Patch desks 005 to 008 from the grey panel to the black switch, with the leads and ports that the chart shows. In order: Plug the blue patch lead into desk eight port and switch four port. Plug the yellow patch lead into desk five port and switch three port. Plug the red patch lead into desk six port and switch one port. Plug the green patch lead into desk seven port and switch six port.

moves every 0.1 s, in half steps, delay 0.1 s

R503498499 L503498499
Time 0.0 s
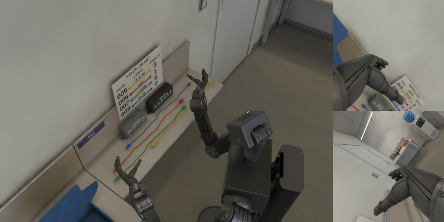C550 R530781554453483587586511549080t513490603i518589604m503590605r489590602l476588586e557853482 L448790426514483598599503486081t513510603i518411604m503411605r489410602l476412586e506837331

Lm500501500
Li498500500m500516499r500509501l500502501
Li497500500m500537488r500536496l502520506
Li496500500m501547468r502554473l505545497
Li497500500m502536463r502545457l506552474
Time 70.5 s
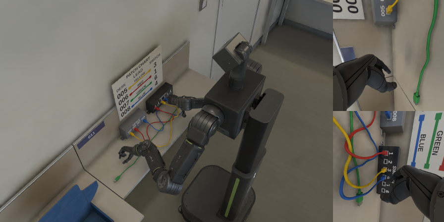C550 R502867581519568571403500526016t512520604i513559605m506537562r492534556l482533550e591831553 L426866471441567454562501421015t512480605i513441605m505464563r491466555l482467549e494810407

R532530508500534500500 L475530428500462500500
R525524509500524500500 L480526442499470498500
R516516505500516500500 L487518460499480498500
R511508504 L494510476500488500500
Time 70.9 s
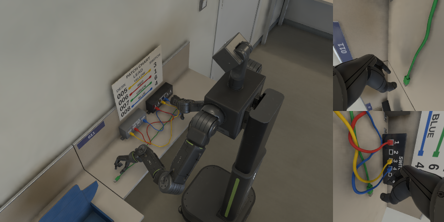C550 R508871582532568566410500543016t512520604i513559605m506537562r492534556l482533550e590833547 L422871458453567443577500437015t513480605i513441605m505464563r491466555l482467549e496812408

R507504502500504500500
hold
hold
hold
hold
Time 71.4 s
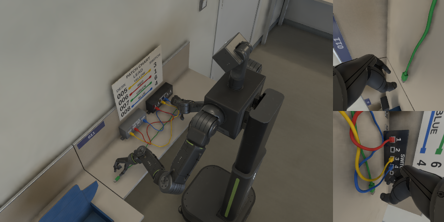C550 R508872583534568565411500546016t512520604i513559605m506537562r492534556l482533550e589833546 L422872456455567441580500439015t512480605i513441605m505464563r491466555l482467549e496812409

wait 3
R502506503500504500500 L500508497498500501500
R505516506500510500500 L498518494
R505528509501516502500 L494530489
R506538511501520502500 L493538488
R505542509500518500500 L494540489
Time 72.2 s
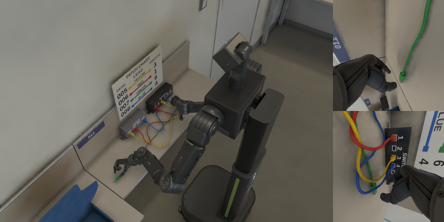C550 R509875583537567564413500550016t512520604i513559605m506537562r492534556l482533550e587833545 L421875455455566440580500439015t513480605i513441605m505464563r491466555l482467549e496813410

R505540506498514501500 L498536494
R504530505 L500526497
R504522502 L500518500
hold
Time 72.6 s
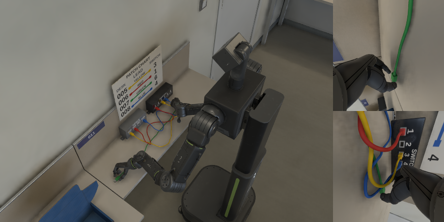C550 R509881585542568560418500558016t512520604i512560605m506537562r492534556l482533550e583832544 L420882454455566440580500439015t512480605i513441605m505464563r491466555l482467549e497815412

R503508500i500499500
L503500500
hold
Ri501498500
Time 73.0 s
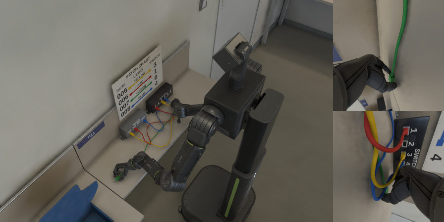C550 R509883585542568560418499558016t512520604i512560605m506537562r492534556l482533550e583832543 L420883454455566441580500439015t512480605i513441605m505464563r491466555l482467549e497816413

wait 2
R504500502t501501500 L506498501t501497499i500502499
Rt501506499i501493499m500500499r500500499l500500499 L508498501t501492499i501507499m500500498r500500499l501500499
Rt501511498i501489498m500500497r500500497l500500498 Li501506499m500500497r500500498l501500498
R504500502t502513497i502487497 Lt501495499
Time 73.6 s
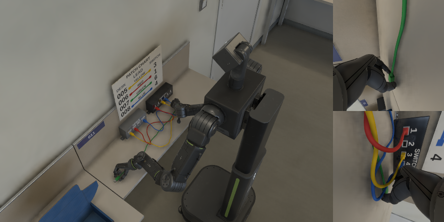C550 R509883585542568560418499558015t512520604i513559605m506537562r492533555l482533550e583832543 L420883454455566441580500439012t512478604i513443605m505464562r491466555l482467549e498816413

Rt501511497i501489497m500500497l501500498 L504498502t501496499i500503499m500500497r500500498l500500498
Rt501508498m500500497r500500498l501500498 Lm500500497r500500498l500500498e493496500
Ri501491498r500500498 Li500503500r500500498
Rt501508498m500500497r500500498l500500498 Lm500500498r500500498l500499498
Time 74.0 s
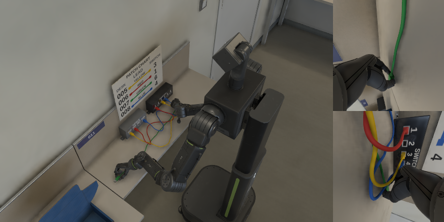C550 R509883585542568560418500558003t513528603i513552604m506537558r492533552l483533547e583832544 L421883454455566441580500439005t513472603i513447604m505464558r491466552l482466547e498816413

R505498504i502490497r500500498l500500498 L503492500500502500500m500499498r500499498
R509496508t501510498m500500498r500500498 L504486499500504500500t500497499i500503499
R515494516i502490497m500500498r500500498l500500498 L508476497500510500500
R520492523 L514466495500516500500
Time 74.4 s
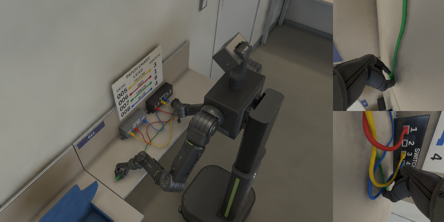C550 R510883586542568560418500558003t513528603i514551604m506537555r492533550l482533545e584832544 L421882454454566441579500438004t513472603i513447604m505463555r492465550l482466545e497814411

R522486526500498500500 L523458500500522500500t500497500
R525478526502494499500t500511496i501488496m500501499r500501499l500501499 L535456506498528501500t500496499i501504499r500500499
R525470519502486499500 L549460518500534500500t500495499i501506499m500500499r500499498l500500499
R523464510500478500500 L564464527500538500500t500493498i501507498m500500498
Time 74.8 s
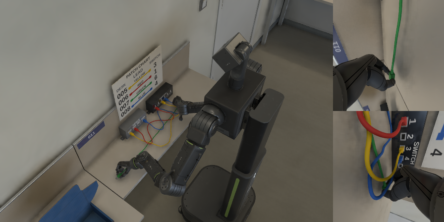C550 R513881589542568561418500557003t514529604i514551605m506537554r492533549l482533544e587833546 L424876454448566447571500430004t513472603i513447604m505463555r492465550l482465545e497810405

R521462501500468500500 L574470534500540500500t500492498i501509498r500499498l500500498
R519464498500462500500r499501499l500501500e568496513 L581474539500542500500t500491497i501509497m500499498
R516470495500456500500e569494515 L583476542500542500500t500490497i501510497
R515476496501456502500e567488524 L583478545500544500500t501489497i502511497l500499500
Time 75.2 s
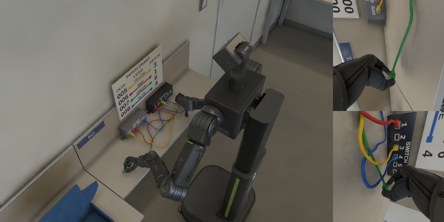C550 R516875590531568567409500542003t513529604i513551605m506538553r492534548l482534543e597832550 L435871460437566460554500416003t513471603i513448605m506463553r492464548l482465543e498803397

R513480497501454502500 L578480549500544500500
R513484497500454500500 L576484555500544500500
R512484499500452500500r500501499 L568488566500544500500
R513484497500454500500 L566490576500544500500
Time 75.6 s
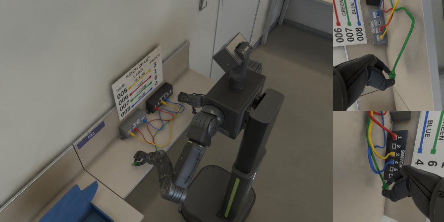C550 R517871590513567573401500517003t513529604i513551605m506538553r491535547l482535543e609829555 L447868469429566477531500405003t512471604i514449605m506462553r492464547l481465543e498799394

R513484497500454500500 L559494583500544500500
R512484499500454500500 L557496590502544499500
R510488500498452501500 L554498592502544499500
R508492504498452501500 L553498595502544499500
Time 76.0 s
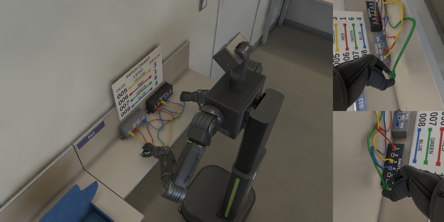C550 R518868589493567574401501490003t513529604i513551605m506538553r491536547l482535543e617823565 L457867483425566495506499400003t512471604i514449605m506462553r492464547l481465543e497802396

R503500508498452501500 L550500595500544500500
R500508510500454500500 L546502596500544500500e465520550
R497514512500454500500 L535506594502544499500
R495516514499454498500 L522512594502544499500
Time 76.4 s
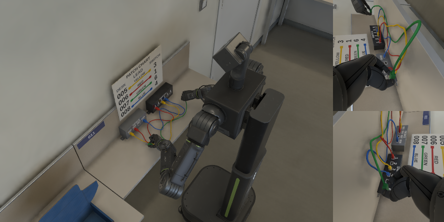C550 R518868590473567569407500463003t513529604i513551605m506538553r491536547l482535543e622815576 L465867500426566513481499402003t512471604i514449605m506462553r492464547l481465543e494807403

R494516515497452500500 L505520592500544497500
R493518518497452500500 L492526592500544497500
R492518519498454501500 L479528587500540500500t503489496
R490516520500458500500 L471528580500536500500
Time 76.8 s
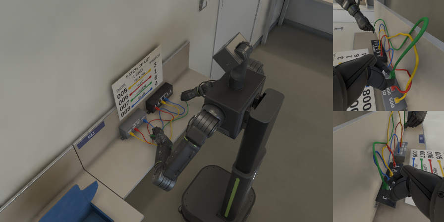C550 R516871592453568557423500436003t513529604i513551605m506538553r491536547l482535543e618804589 L467871519434567534454499411003t512471604i514449605m506462553r492464547l481465543e483809418

R486514524500464500500 L464522571500526500500
R478512527500472500500 L460516559502518499500
R469510532499480498500 L460510546502510499500
R464506532 L461506535
